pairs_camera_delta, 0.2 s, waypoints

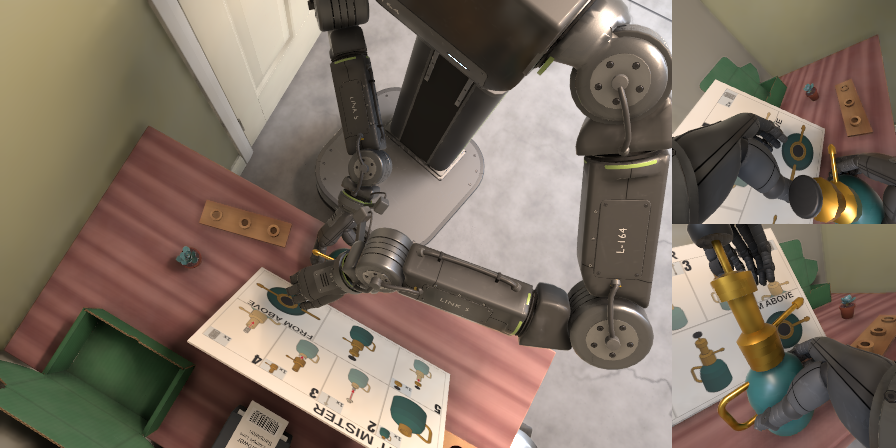R 13 84 1064, 24 88 40, -96 28 -5, 68, tips 14 -3 105, 19 77 106, 5 78 106, -9 77 103, -24 76 92. L -29 92 938, 0 16 99, 96 -27 4, 56, tips 12 -6 105, 18 -75 105, 3 -75 105, -11 -75 103, -23 -77 91. Base. Camera 1106, 0 -16 -99

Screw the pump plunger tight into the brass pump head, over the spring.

R: position x=+0 y=+1 z=+4 rotation rx=+0.0 ry=+0.2 rz=-0.1 grip=-15 thumb thumb_x=-4 thumb_y=+45 thumb_z=-4 index index_x=-2 index_y=-27 index_z=-3 middle middle_x=-1 middle_y=-14 middle_z=-1 ring ring_x=+0 ring_y=-7 ring_z=+0 little little_x=+0 little_y=+0 little_z=+0 | L: position x=-2 y=-2 z=+1 rotation rx=-0.1 ry=-0.1 rz=-0.1 grip=+3 thumb thumb_x=+3 thumb_y=+2 thumb_z=+0 index index_x=+0 index_y=+0 index_z=+0 middle middle_x=+0 middle_y=+0 middle_z=+0 ring ring_x=+0 ring_y=+1 ring_z=+0 little little_x=+0 little_y=+0 little_z=+0
